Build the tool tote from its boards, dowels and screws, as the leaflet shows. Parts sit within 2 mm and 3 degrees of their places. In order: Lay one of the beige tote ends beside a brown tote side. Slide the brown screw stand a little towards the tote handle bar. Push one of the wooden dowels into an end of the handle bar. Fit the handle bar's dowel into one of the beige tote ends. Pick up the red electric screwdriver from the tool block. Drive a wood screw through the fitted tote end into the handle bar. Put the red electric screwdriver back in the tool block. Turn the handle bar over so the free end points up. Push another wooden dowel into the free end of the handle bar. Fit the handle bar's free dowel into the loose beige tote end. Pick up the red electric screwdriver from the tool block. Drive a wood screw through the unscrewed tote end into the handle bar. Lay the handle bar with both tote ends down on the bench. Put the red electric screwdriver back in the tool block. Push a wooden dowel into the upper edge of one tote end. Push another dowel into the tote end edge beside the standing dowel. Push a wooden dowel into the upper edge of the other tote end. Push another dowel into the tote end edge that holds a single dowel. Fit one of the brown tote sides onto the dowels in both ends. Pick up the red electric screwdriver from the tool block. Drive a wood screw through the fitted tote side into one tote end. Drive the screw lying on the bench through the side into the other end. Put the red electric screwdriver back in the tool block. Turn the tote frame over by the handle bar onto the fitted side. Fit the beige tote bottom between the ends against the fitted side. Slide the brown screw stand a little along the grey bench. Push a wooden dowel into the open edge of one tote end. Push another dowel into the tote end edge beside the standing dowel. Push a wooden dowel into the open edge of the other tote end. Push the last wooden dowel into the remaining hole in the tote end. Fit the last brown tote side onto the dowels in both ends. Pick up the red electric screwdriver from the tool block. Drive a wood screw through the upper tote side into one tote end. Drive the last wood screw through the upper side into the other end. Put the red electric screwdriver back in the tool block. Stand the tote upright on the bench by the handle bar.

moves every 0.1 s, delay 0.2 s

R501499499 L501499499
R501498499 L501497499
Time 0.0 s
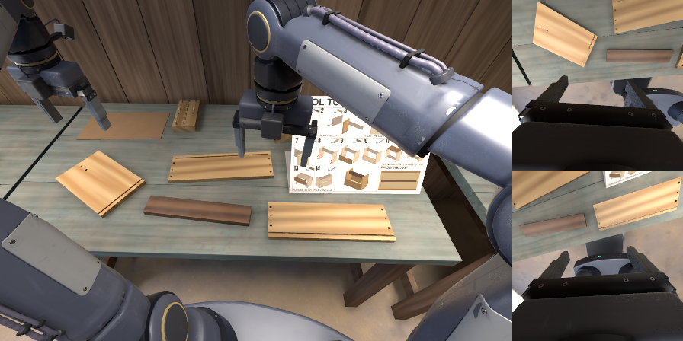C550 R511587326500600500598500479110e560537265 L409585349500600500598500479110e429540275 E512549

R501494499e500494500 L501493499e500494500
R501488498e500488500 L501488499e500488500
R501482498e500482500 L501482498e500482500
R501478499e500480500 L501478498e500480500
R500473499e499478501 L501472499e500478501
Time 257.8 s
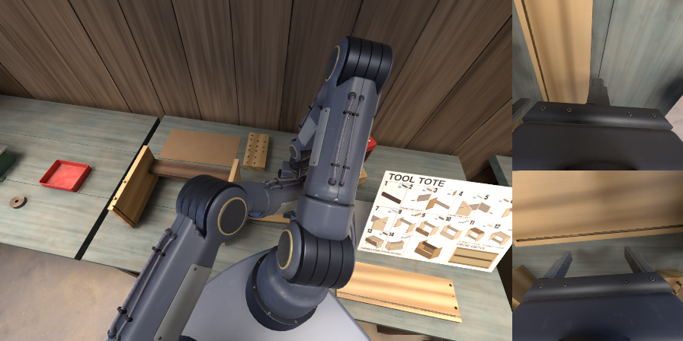C556 R538699359500600499400500510100e547564341 L535699321500600500490500400000e485590286 E463556

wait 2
R499508499 L499509498
R499517499501500500500 L499517498
R499519499 L499520498
R500516499 L500517498
R499512498 L500513498
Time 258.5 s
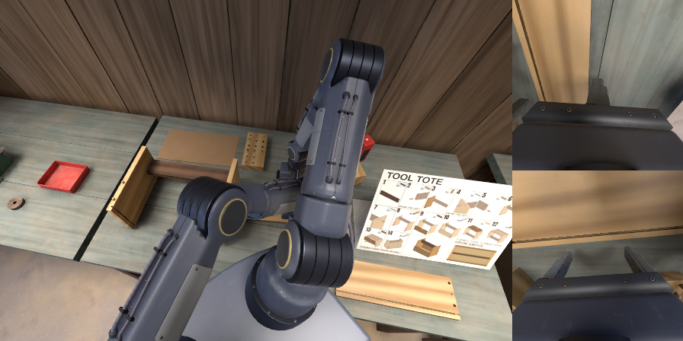C556 R538704359500600500400500510100e545569344 L534704321500600500490500400000e486594286 E462556

R499508497 L500508500
R499504494 L500504504
R500501491 L500502507
R499499489 L501499508
R499499490 L501499507
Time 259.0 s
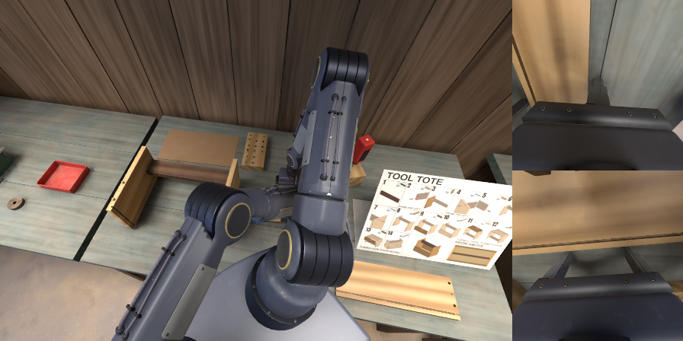C556 R537709358500600500400500509100e542573347 L534709322500600500490500400000e487599287 E462556

R499499488 L501499509
R498500485 L501499512
hold
R498501484
hold
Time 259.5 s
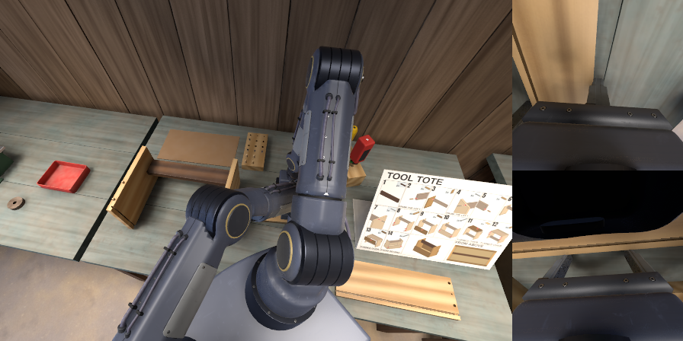C556 R537709357500600504400500509100e539572347 L534709323499600497490497401000e487601288 E462556

hold
R498496484 L501494512
R498490484 L501488512
R499488484 L502484512
R499490484 L502483512
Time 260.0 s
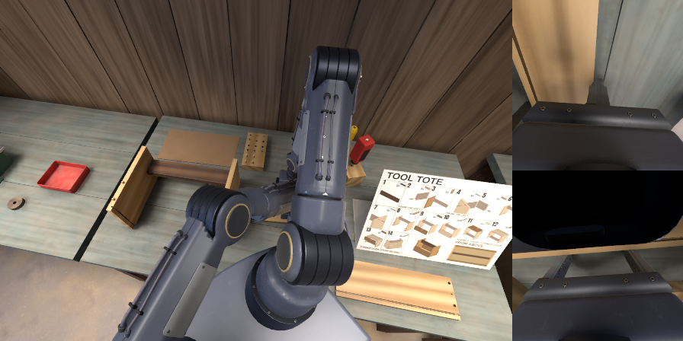C557 R537707357500600504400500509100e539570345 L534709323499600496490496401000e486600288 E462556

R499495485
R499499485 L501492513
hold
hold
R499490484 L501483512
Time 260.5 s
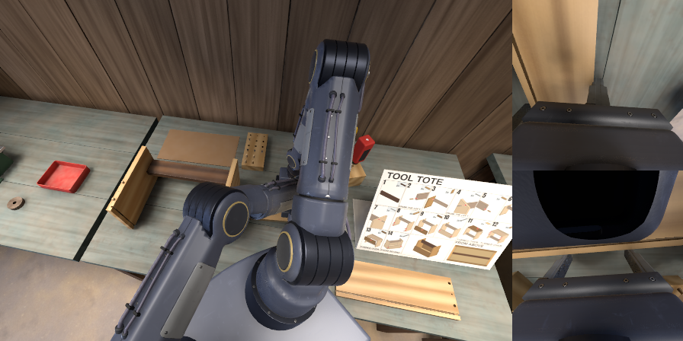C557 R537704357500600505400500509100e540567344 L534706323499600496490496401000e486598287 E462556

R499479484 L501472512
R500473484 L501465512
R500471484e515478478 L502464512
R499470484e513477476 L501462513
R499470484e513479475 L501462512
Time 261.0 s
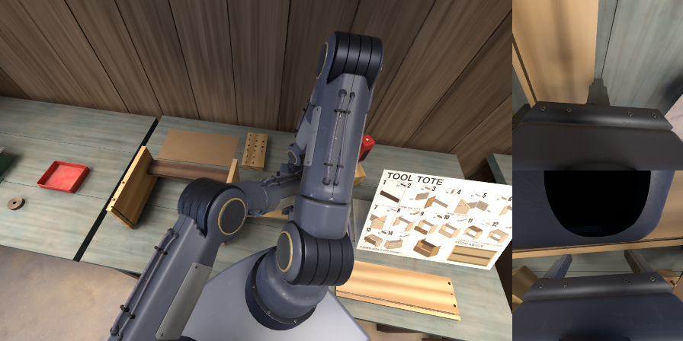C556 R537695357500600505400500509100e544558336 L534697323499600496490496401000e484591286 E462556

R499470485e513480474 L501462512
R499470484e511481474 L501462512
R499471484e509483474 L501462512
R499470485e508484473 L500462512
R498472485495500501500e506486474 L500464512
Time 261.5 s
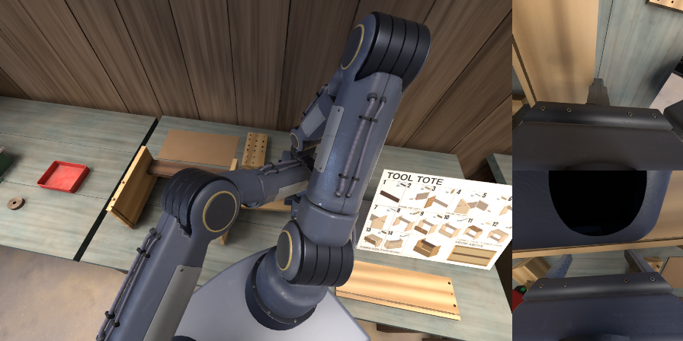C556 R537678357500600505400500509100e549547322 L534680323499600496490496401000e481581284 E462556

R498476484e505488479 L500468512505499499500
R499486485 L500478513
R499496485
hold
hold
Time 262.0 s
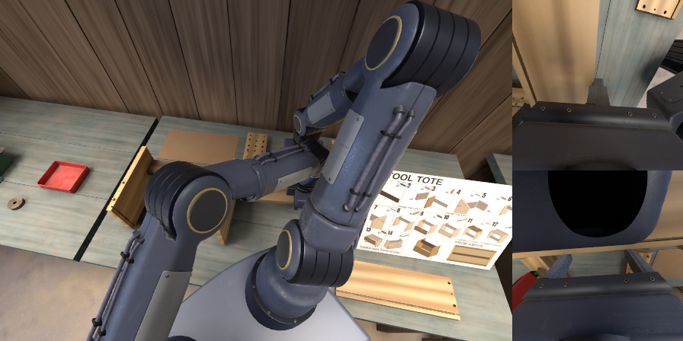C556 R537666357500600505400500509100e551542313 L535668323498600496491496401000e480575282 E462556

L500494512
B498503498
B493512492
B485525483
B478538475
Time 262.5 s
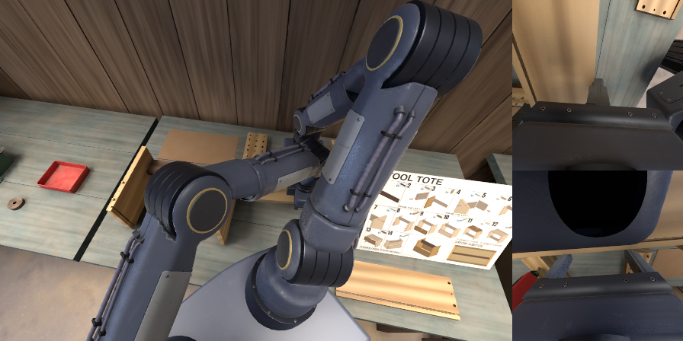C557 R537666356500600505400499509100e550542310 L534668323498600496491496401000e479575280 E462556

B473546471
B472549469
B474546470
B479536476
B485525483
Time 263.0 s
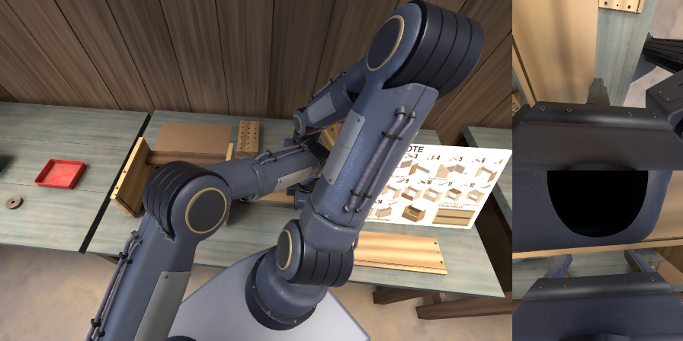C556 R537666357500600505400499508100e550542310 L534668323499600496491496401000e479575280 E462556

hold
hold
hold
hold
hold
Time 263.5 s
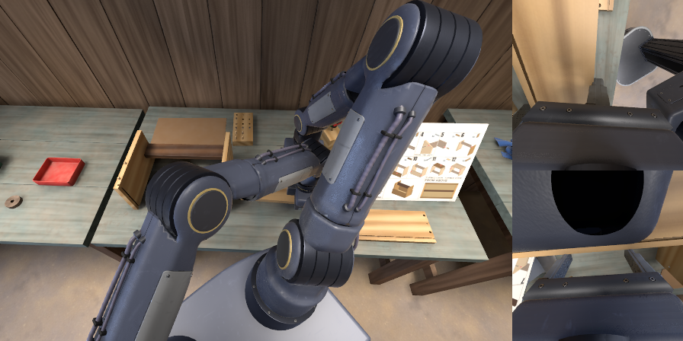C557 R537666357500600505400499508100e551542313 L535668323498600496491496401000e480576282 E462556

hold
hold
hold
R493494485 L494486513
R484487486 L486479514
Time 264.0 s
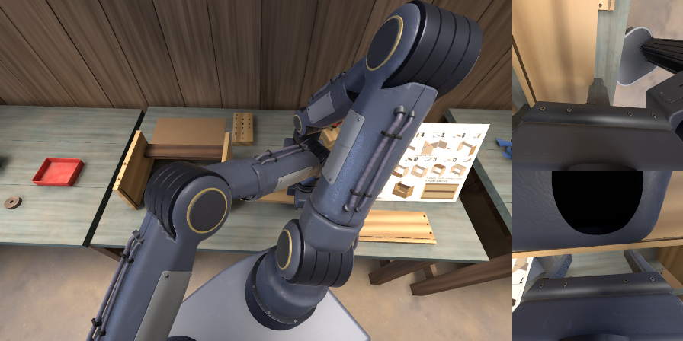C556 R537666357500600505400499508100e551542313 L535668323499600496491496401000e480575282 E462556

R468489489495500500500 L470481517
R455498491 L457489519
R448502493 L450493520505499498500
R448502492495500500500 L450494520
R447502492495499501500 L449493520505498499500
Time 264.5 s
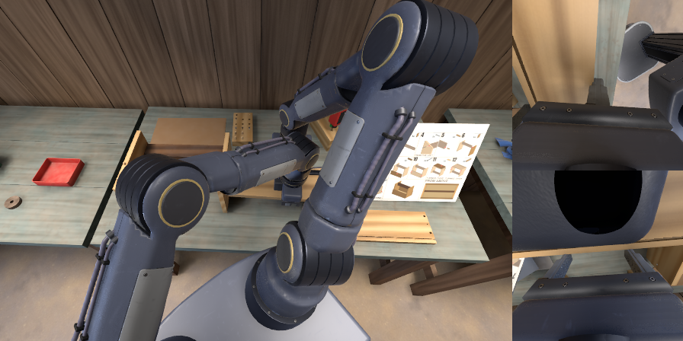C556 R523662359500600505400500508100e546542315 L521664325498600496491496400000e468568282 E462556

R447502492 L449493520
R447502492 L449494520
R448501492496499501500 L450494520506499498500
R447501492 L450494520
R447501492 L449494520
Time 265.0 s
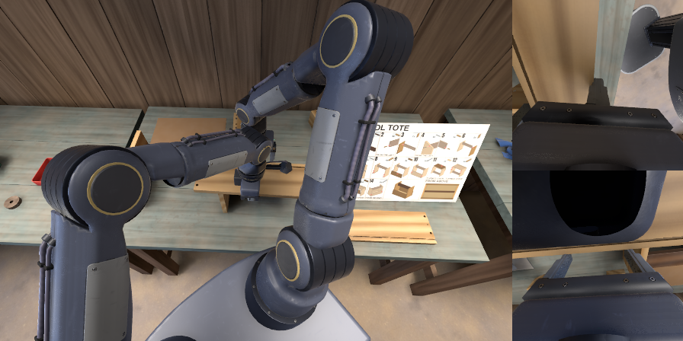C556 R499662362500600504400500507100e537545323 L497664329498600495493495400000e454564281 E462556

R447502492495499501500 L449494520505499498500
R446502492495498501500 L448493520505498499500
R446501492 L449493520
R447501492496498501500 L450494520
R447501492 L450494520506499498500
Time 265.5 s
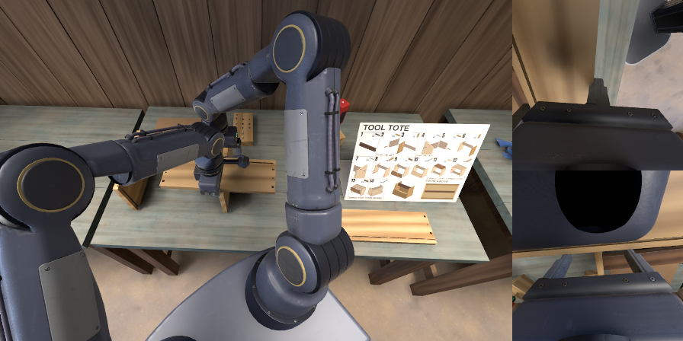C557 R470662366500600504400500506100e518553332 L468664333498600495494495400000e435563278 E462556

R447501492496498501500 L449494519506498499500
R448501491 L451493519
R451501491496498501500 L453493518
R461501489 L464493517
R472501487496497501500 L474494515
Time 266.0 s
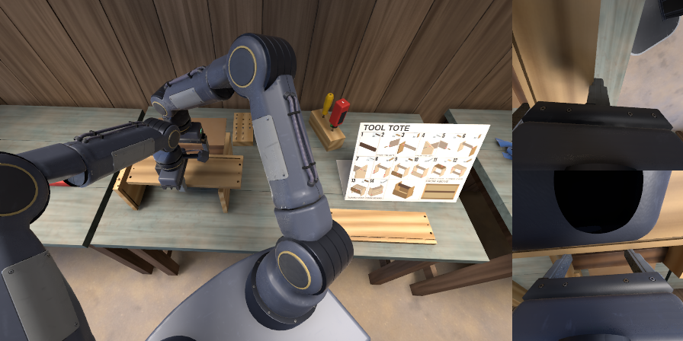C557 R444662371501600504400500505100e501563335 L443664337499600495496495400000e422565275 E462556

R485501486 L488494513506499499500
hold
L499493512
hold
R498502484 L500494512
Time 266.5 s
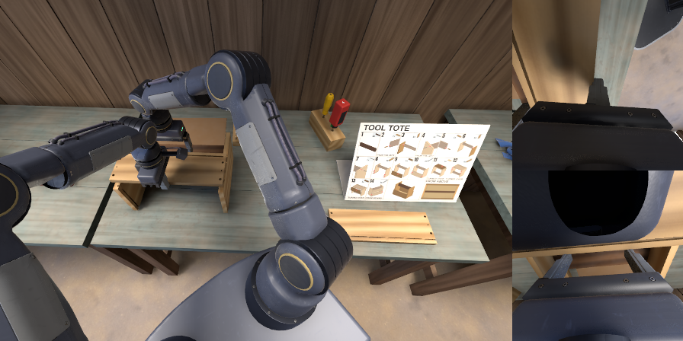C557 R435662372500600504400500505100e496567336 L433664338499600496497496400000e419566275 E462556

R499506484 L500499511
R499510483 L501503511
R499511484 L501503511
R499509484 L500501511
hold
hold
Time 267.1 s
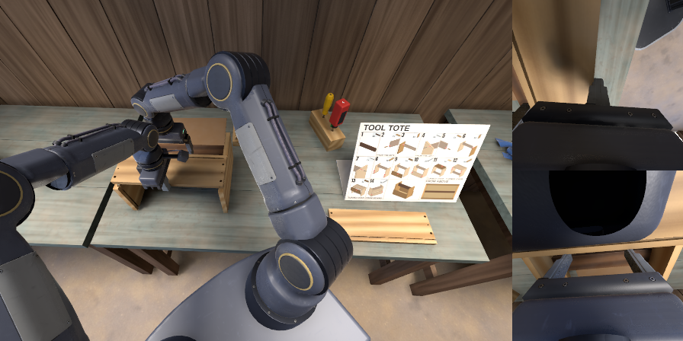C557 R435665372500600504400500505100e496568336 L434667338499600496497496400000e419567276 E462556

R499503488 L500495508
R499503492 L500495504
R499501496 L500495500
R500498500 L499495496
R500495503 L499493494
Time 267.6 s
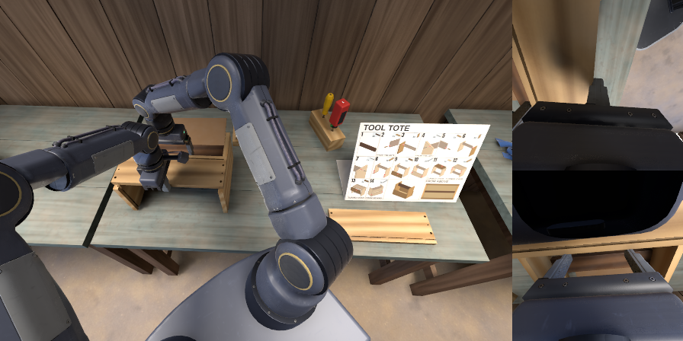C557 R435666372500600503400500504100e495570337 L434667338499600498497498400000e418566274 E462556

R500493506499500500500 L500493492
R500495503 L500495494
L500498497
hold
hold
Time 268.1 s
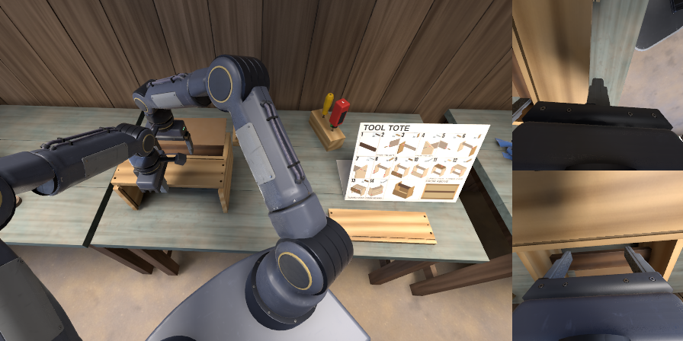C556 R434665374500600500400500503100e496571338 L433665336500600500497500400000e417563272 E462556

hold
R501487499 L500488499
R501476499500501500500 L500477499500499500510
R504470498500506500500 L501474497503494499506
R509472497500512500500 L501479495506488499508
R514476496500518500500 L500487493509481498500
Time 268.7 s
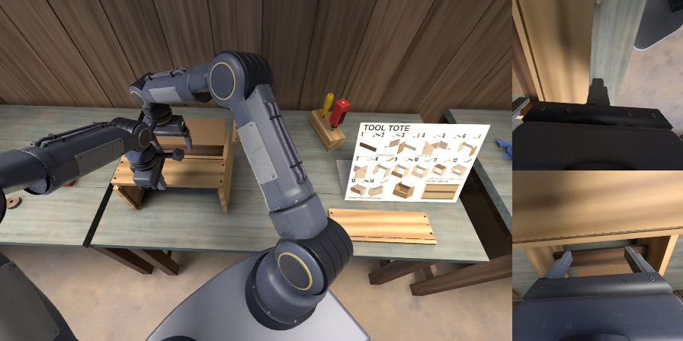C557 R435657373500600500400500507100e497567336 L433658336500600502500502400000e417559268 E462556

R517482495500522500500 L501494493512477497508
R517488496500521500500 L501498494511479497500
R516489496500519500500 L501498495509481496506
R516490496500517500500 L500499495509482495500
R517490495500517500500 L500499495510481495500
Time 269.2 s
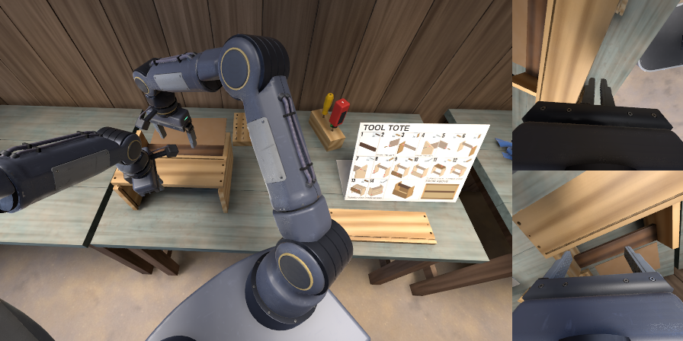C556 R443648372499600500409499541100e504558332 L434654333501598520537518409012e419550259 E462556

R519490494500519500500 L500498495509482495500
R521490494500520499500 L501498496508483494505
R521491494499519499500 L500498496509483493500
R521492494499518500500 L500499497510482492503
R521493495500518500500 L501499497509483492500
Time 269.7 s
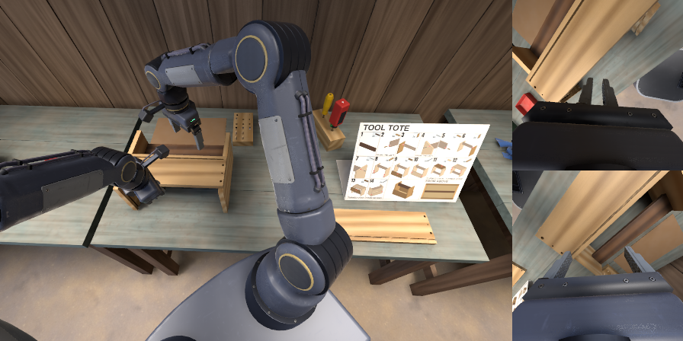C556 R453643370500600500428500570100e511551327 L433654331502593537567526430017e422545254 E462556

R521493495500518500500 L501499497508485492503
R521493494500518500500 L500499497509484491500
R522494494500519500500 L500499497510483490500
R523494494500519499500 L501499497509484490500
R522495494500519499500 L501500498508485490505
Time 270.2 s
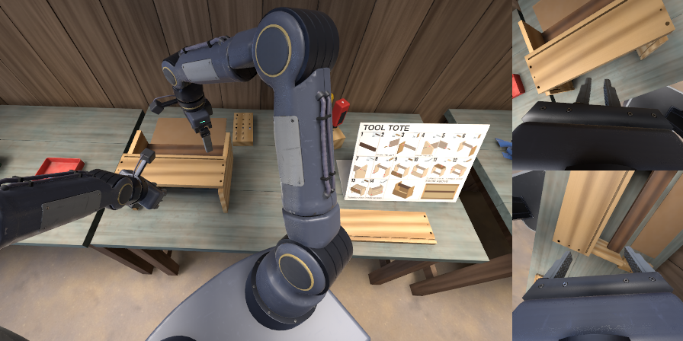C556 R464640367500600500456500590100e518545322 L433653330503585553588523459023e428542251 E462556

R519496494500518500500 L500500498509485489500
R517496495500517500500 L500500498510485488503
R519496495500518500500 L500500498509485487500
R521497494500519500500 L500501498509487487503
R521498494500519500500 L501500498509487487500
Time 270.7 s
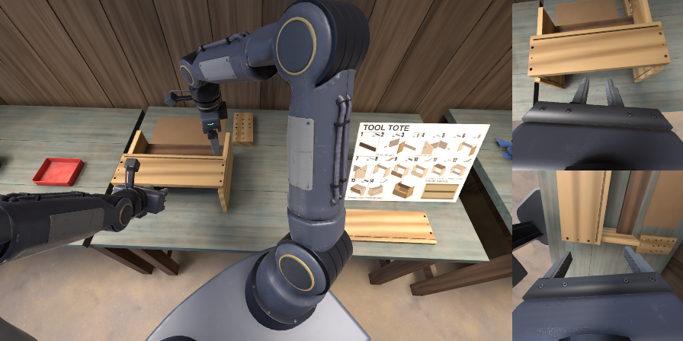C556 R475638365500600500489500599100e524541317 L433654330503575567599507488031e431542252 E462556

R521498494500519500500 L501500499509487486503
R520499494500518500500 L501500500509488486500
R519499495499517499500 L500501499509488485500
R519500495499518499500 L500501499509489485500
R520501495500519500500 L500502499509490485504
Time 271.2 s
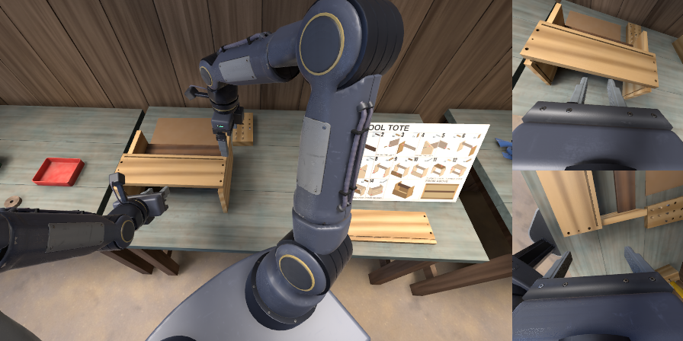C556 R486638363500600500523500597100e530538312 L433654330503562579598481511037e424545255 E462556

R520502494500519500500 L501502499509490484500
R519502494500519500500 L501502499509490483500
R516503495500518500500 L500503499509491484500
R515504496500518499500 L500503499509492484500
R516505496500519499500 L500503499509492483500
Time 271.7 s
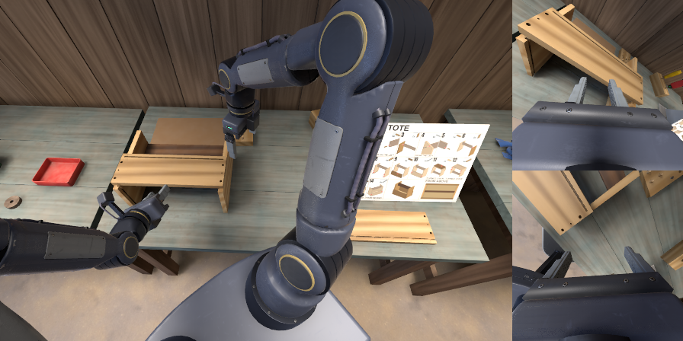C556 R496639360500600499555501583100e535537308 L433656330503547588584451523041e413554261 E462556

R516505495500520500500 L500504499509492481500
R513505496500518500500 L500504499509493482500e480528511
R508503497500512500500 L500504500509494483500
R504501498500506500500 L501505500509495482500
L500506499509495481500
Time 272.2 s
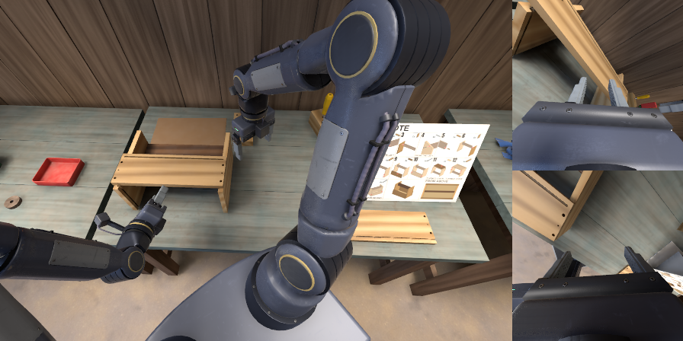C556 R502642359500600499578501562100e537536307 L433658330504531595560424523041e402568266 E462556

L500506499509496482500
L500506499509496483500
L501507499509497480500
L500509499510498477500
L500509501511498478500e484543500
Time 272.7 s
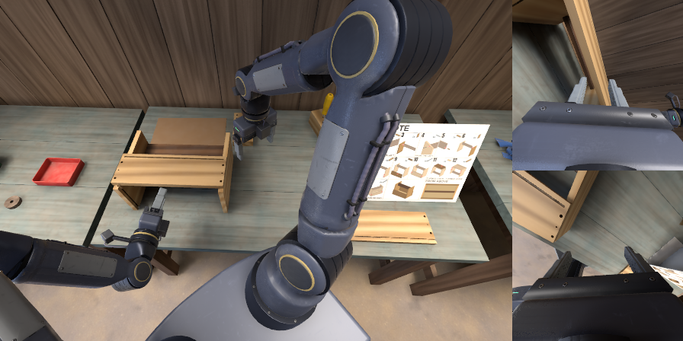C556 R503642359500600499579501561100e537536307 L434662330504514599528405512041e391587268 E462556

L500509503510498480500e489538501
R501500499 L501505509506499488500
L501502514502500495500
L501500510
hold
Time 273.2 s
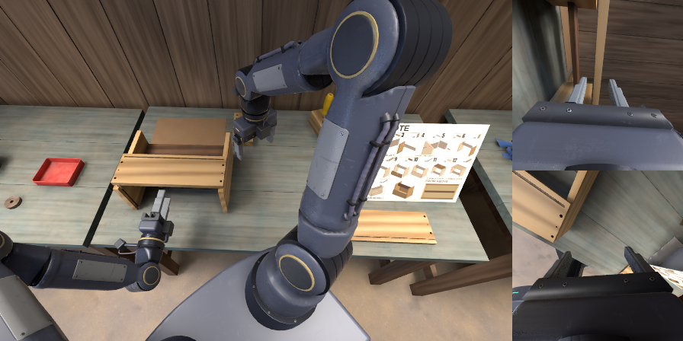C556 R503642359500600499579501561100e537536307 L434665334503500600501400500041e387602268 E462556

L500499499
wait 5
L501500499
hold
hold
hold
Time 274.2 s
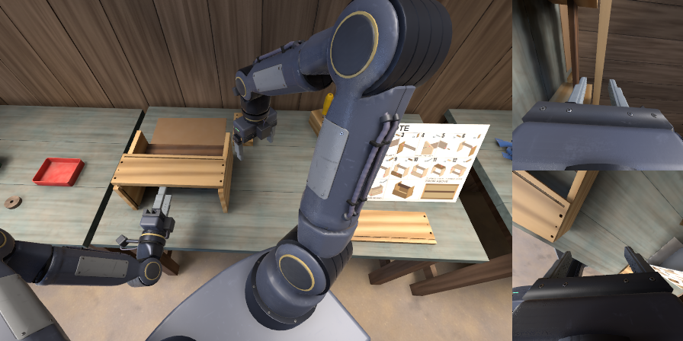C556 R503642359500600499579501561100e537536307 L434666335503500600500400500041e387602269 E462556

L500499508
L500499517
L501499521
L501499521
L500499520
L500499516
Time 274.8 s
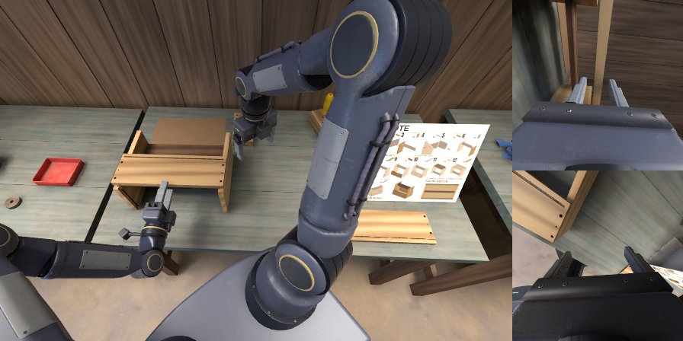C556 R503642359500600499579501561100e537536307 L434666341504500600500400500041e389602270 E462556

L500499508
L500499502
hold
L500499499501500500460
hold
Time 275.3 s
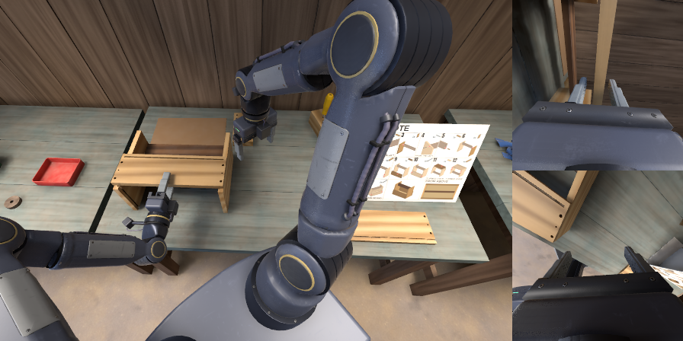C556 R503642359500600499579501561100e537536307 L434666349503500600500400500041e390602272 E462556

hold
hold
hold
hold
hold
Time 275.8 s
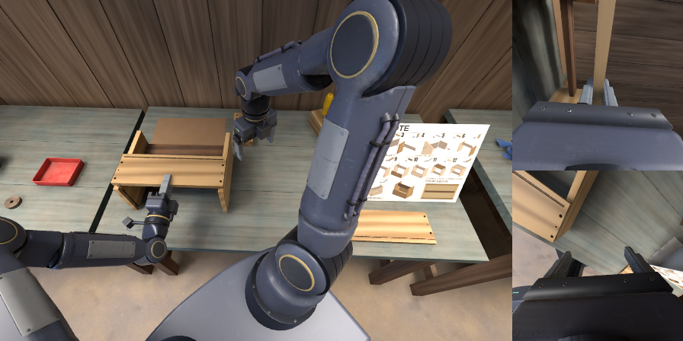C556 R503642359500600499579501561100e537536307 L434665349503499600500400499016e390602272 E462556

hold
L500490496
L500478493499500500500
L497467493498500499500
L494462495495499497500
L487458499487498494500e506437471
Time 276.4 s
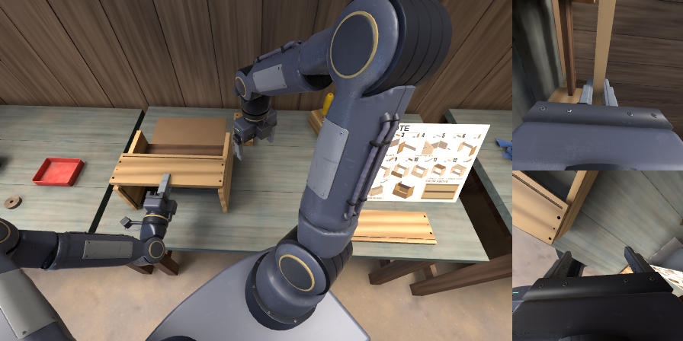C556 R503642359500600499579501561100e538536306 L434660347503502600500400502016e390594268 E462556

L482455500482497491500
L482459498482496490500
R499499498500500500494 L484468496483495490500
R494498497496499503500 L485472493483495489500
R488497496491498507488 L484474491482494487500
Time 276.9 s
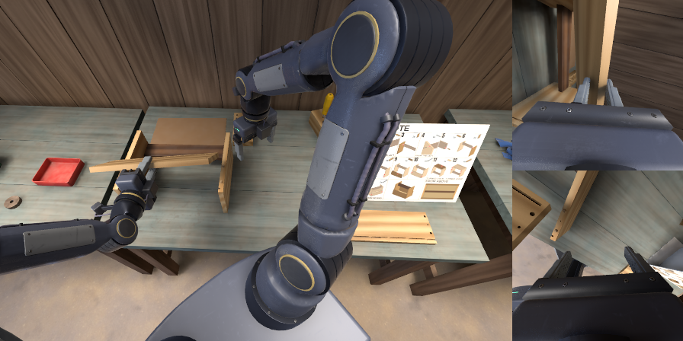C556 R503642359500600499579501561100e537536307 L426640346501529596485405529030e395560249 E462556

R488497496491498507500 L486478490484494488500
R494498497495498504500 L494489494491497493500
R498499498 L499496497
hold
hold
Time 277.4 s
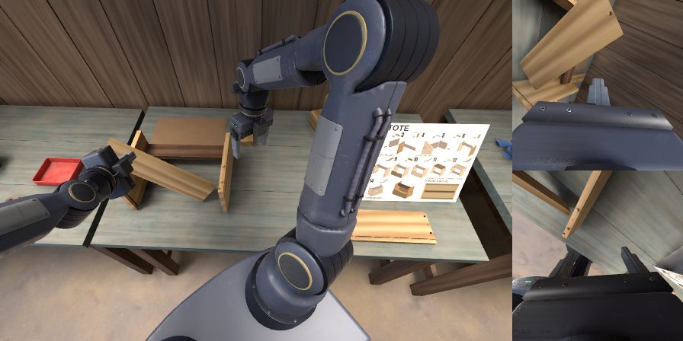C556 R499641358492599488577513562088e536537310 L420630343500551586466419548000e404547237 E462556

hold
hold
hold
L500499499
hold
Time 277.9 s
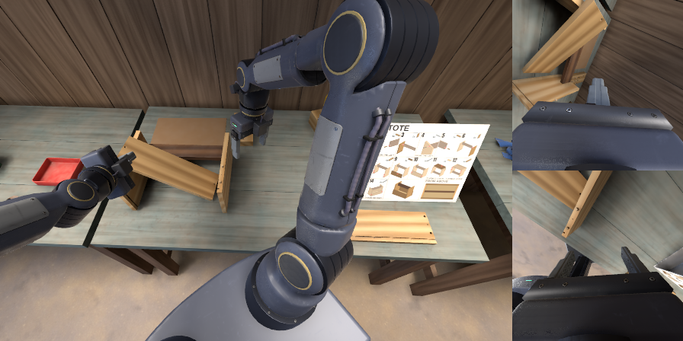C556 R498641357492599488577514562088e536537310 L420630343500551586466419548000e404547237 E462556

L500500499500500500508
L501506499502503504500
L501514499505506508514
L501521499506507510500
L502525500507507511523
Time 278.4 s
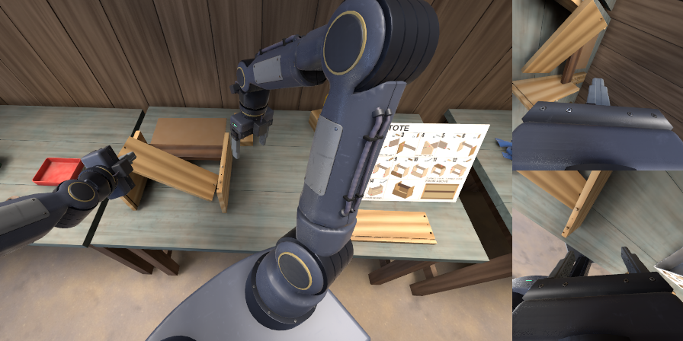C556 R498641357492599488577514562088e536537310 L420632343501550587471417548000e401550239 E462556

L503529500508508512500
L503535500509508513509
L503541499510508515500
L504543499510508516508
L503539499509507515500
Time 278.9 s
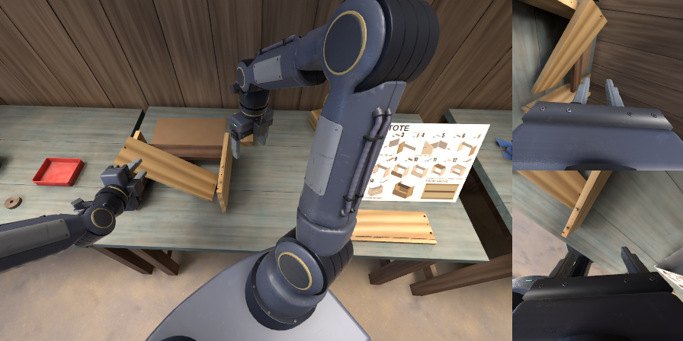C556 R498641357492599488577514562088e536537310 L421648344504538593497407538032e389568250 E462556

L503535499508506514500
L502534499508506514500
L502537500509506515500e497544521
L502533500509505514500e501541519
L503528499508504513503
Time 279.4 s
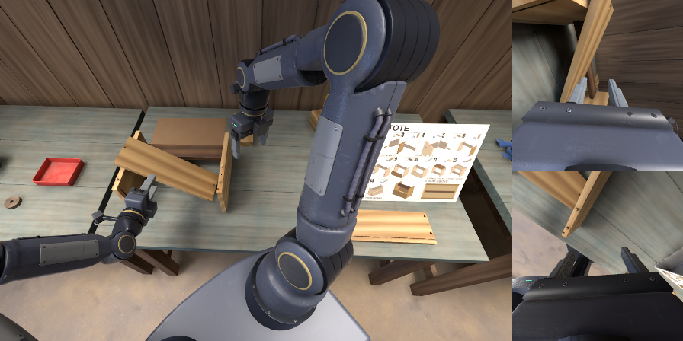C556 R499641357492599488577514562088e536537310 L422668344507523597527406521040e384592262 E462556

L502524500508503512500
L502519503507502511500
L502513509505502508500
L503506514
L502501510
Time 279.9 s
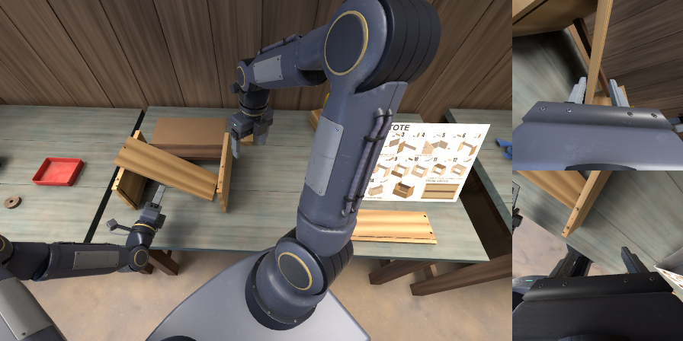C556 R499641357492599488577514562088e537537309 L424682345510511599548413505043e386607269 E462556

L501500503
hold
hold
hold
L499502505503501501500
L499504511506503501500
